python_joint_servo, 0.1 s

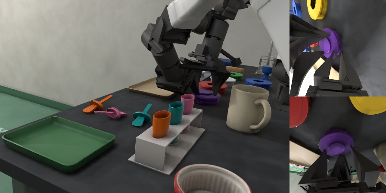R joints 29 -1 124 41 80 -31, 303 -155 39, 15 28 -95, -88 48 0, 70. L joints 42 40 85 33 52 35, 323 -103 27, -19 -66 -73, 17 71 -69, 21. Camera 211 605 227, 34 -89 -29, -92 -38 7
right.servo_j([0.512, -0.019, 2.166, 0.722, 1.398, -0.537])
right.gripper.move(0.070)
left.servo_j([0.729, 0.696, 1.476, 0.582, 0.904, 0.616])
left.gripper.move(0.021)

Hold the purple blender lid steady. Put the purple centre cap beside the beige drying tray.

right.servo_j([0.512, -0.019, 2.166, 0.721, 1.398, -0.538])
left.servo_j([0.729, 0.697, 1.475, 0.579, 0.899, 0.618])
left.gripper.move(0.018)
